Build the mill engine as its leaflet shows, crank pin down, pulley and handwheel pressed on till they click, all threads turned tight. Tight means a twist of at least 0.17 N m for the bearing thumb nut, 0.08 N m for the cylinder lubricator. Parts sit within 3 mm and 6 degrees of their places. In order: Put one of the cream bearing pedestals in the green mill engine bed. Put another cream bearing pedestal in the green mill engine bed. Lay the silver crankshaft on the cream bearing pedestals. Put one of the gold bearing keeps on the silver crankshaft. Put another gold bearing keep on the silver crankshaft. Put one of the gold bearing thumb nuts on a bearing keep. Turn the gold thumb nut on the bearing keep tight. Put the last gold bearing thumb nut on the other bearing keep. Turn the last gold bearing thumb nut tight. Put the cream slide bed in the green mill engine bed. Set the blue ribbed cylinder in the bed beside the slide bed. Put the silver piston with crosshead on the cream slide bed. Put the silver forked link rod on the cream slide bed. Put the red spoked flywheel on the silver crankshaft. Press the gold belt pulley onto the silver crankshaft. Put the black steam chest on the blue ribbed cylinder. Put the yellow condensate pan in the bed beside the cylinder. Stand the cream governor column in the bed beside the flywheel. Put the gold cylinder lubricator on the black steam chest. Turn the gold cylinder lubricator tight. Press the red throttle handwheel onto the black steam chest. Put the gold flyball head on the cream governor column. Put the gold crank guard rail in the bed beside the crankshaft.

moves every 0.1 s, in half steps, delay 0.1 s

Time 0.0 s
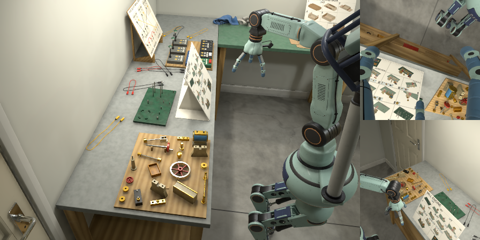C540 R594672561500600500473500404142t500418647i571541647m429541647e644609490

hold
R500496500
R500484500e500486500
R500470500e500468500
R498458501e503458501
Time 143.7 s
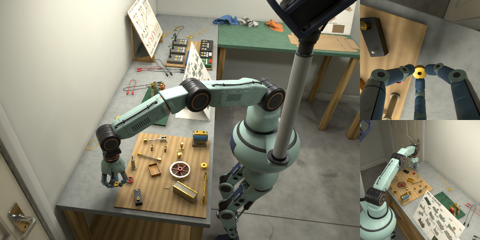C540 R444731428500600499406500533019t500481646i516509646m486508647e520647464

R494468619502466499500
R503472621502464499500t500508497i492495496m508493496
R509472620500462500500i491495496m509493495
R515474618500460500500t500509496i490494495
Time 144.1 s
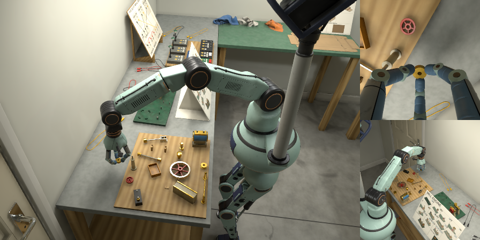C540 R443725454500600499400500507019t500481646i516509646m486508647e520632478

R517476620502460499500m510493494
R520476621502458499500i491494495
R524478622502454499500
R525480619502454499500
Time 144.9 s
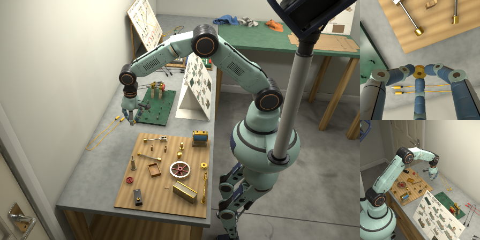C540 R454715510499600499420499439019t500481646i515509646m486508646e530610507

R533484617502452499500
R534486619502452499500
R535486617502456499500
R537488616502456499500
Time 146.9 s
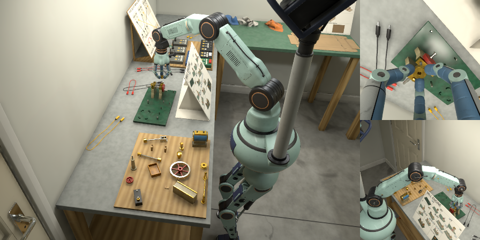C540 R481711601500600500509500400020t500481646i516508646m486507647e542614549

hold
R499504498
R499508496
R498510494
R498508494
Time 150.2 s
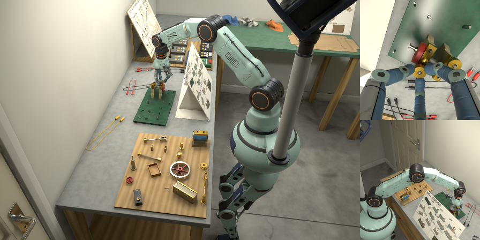C540 R481718601500600501404500527019t500481647i516508646m487507646e540618550

R501500504501602502500
R501500504501602502500
R503500503501604502500
R503500503501606502500
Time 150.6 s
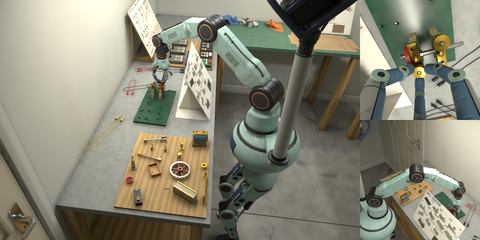C540 R481718601500600501451499587019t500481647i516507646m487507646e541617550

R503500503501604502500
R502500501501604502500
R502502501501604502500
R502502501501606502500
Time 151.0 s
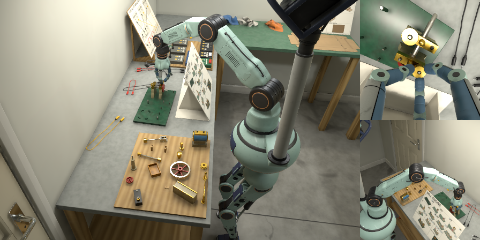C540 R482718601500600501528499596019t500481647i516507646m487507646e541617550

R502502501500604500500t500511495i490497496m506493496
R501500502500604500500
R500500500501604502500
R502500499501604502500
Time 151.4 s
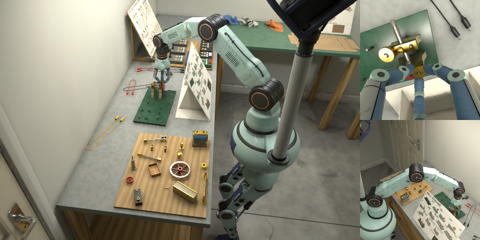C540 R482719600500600500588500547019t500480647i515508646m486506647e541616550

R502500499500602500500i494495496m509494495
R500500500500586500500
R500500500500564500500
R502500499500534500500
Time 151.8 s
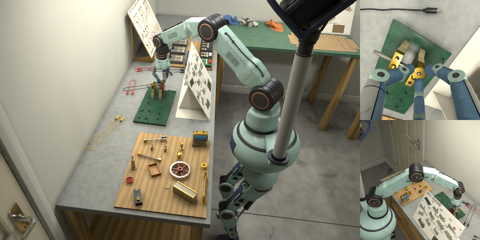C540 R482719600500600501597500476019t500481646i514508646m485507647e541616549

R502500499500510500500
hold
hold
R499498504t500506497i496498498m504496498
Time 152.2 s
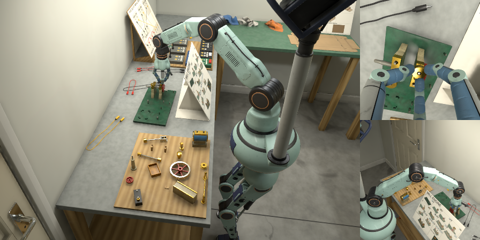C540 R482719600500600500592500461019t500481646i515508646m486507646e541616549

R498498509500496500500t500501500i499500500m501500500
R498498507500474500500t500497500i502501500m498501500
R499498504500450500500t500495500i504501500m497501499
R499500502500422500500t500495500i505501500m498501499
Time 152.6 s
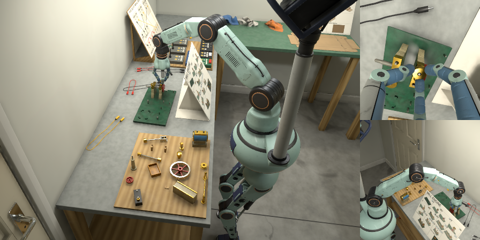C540 R481718600500600500596500473024t500479646i516510646m482509647e541617550

R501500502500402500500t500498500
R500500500500396500500i502501500
R500500500500396500500
R500502500502394499500m498502500
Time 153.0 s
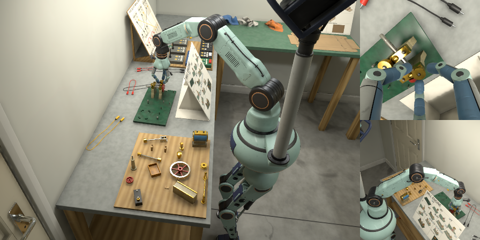C540 R481718601500600500590500543030t500476646i520511646m481510647e541617550

R500502500502394499500i501501500
R500500500500394500500t500499500
R500500500500394500500m499501500
R500500500500396500500
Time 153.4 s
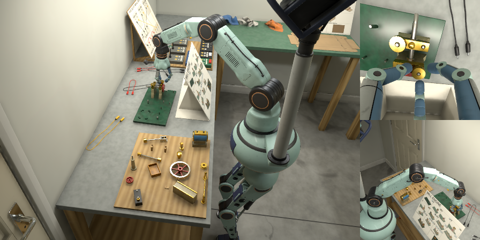C540 R481718601500600500540500591032t500476646i521511646m479511647e541617550

R500500500499396498500
R500500500502396499500
R500500500502394499500
R502498499500394500500
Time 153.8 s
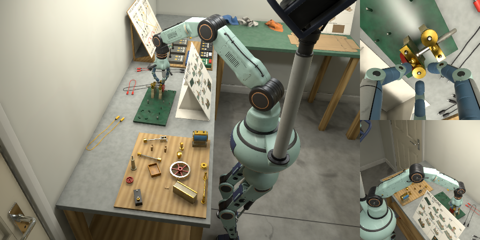C540 R481718601500600500463500593033t500475646i521512646m479512647e541617550

R500500500500394500500
R500500500500396500500
R500500500501396498500
R500500500501394498500
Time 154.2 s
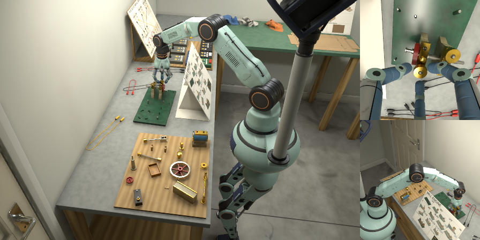C540 R481718601499600500408499538033t500475646i521512646m479512647e541617550

R500500500500394500500
R500500500500396500500
R500500500500396500500
R500500500500394500500
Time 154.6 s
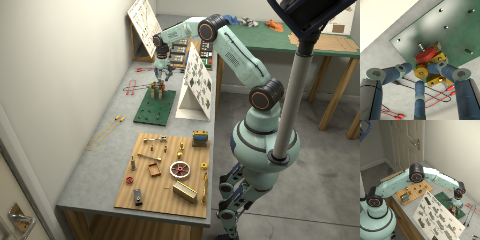C540 R482718601500600500408500461033t500475646i521512646m479512647e541617550

R500500500502394499500
R500500500502394499500
R500500500500396500500
R500500500500394500500
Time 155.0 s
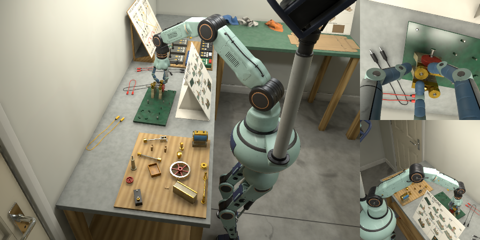C540 R481718601500600500465500407033t500475646i521512646m479512647e541617550

R500500500502398499500
R500500500502416499500
R500500500500436500500
R500500500500466500500
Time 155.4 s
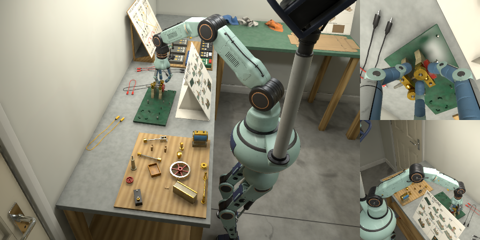C540 R481718601500600500537500407033t500475646i521512646m479512647e541617550

R500500500500488500500
hold
hold
Rt500505500i496498500m505498500
hold
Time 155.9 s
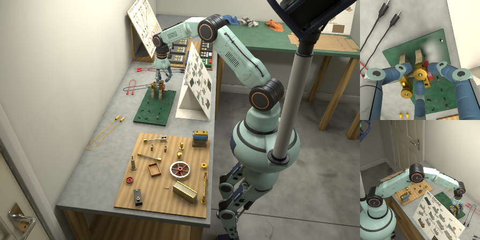C540 R481718601500600500551500414033t500475646i521512646m479512647e541617550

Rt500505500m505498500
Rt500505500i496498500m501499500
Rt500505500
Rt500505500i496498500
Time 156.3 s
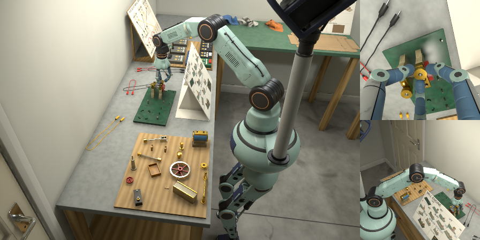C540 R481718601500600500551500414023t500482646i517510646m482511647e541617550

Rt500501500i499500500m503498499
R500502500t500504498i494497497m509495496
Rt500508495i489494494m514492493
Rt500510494i487492492m515491492
Ri487493493
Rt500509496
R500500500500514500500i488494494
R500500500500536500500
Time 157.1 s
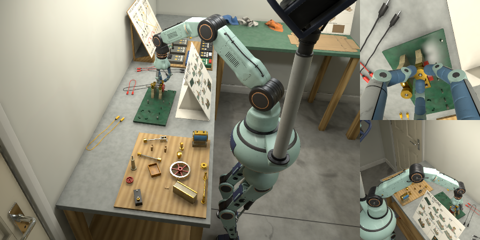C540 R481718601500600500551500414018t500485645i515508645m483510646e541617550

R500500500500562500500
R500500500500588500500
R498500501500600500500
R498500501500604500500
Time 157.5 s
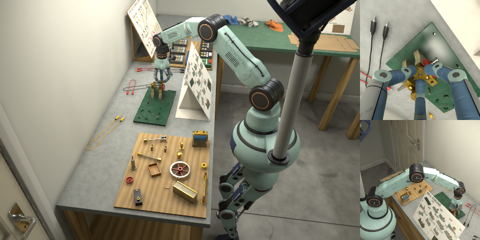C540 R482718601500600500508500400018t500485646i515508646m484510646e541617550

R498500501498606501500i486495494
R499500502498604501500
R499500502500604500500
R499500502500606500500i485496493m512490493
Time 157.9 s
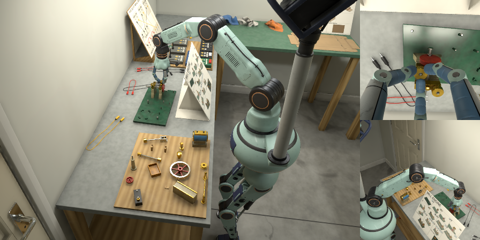C540 R482718600500600499435500424018t500485646i516507646m485510646e541617550

R499500502501606502500
R497502503501606502500
R497500505500608500500
R497500505500606500500
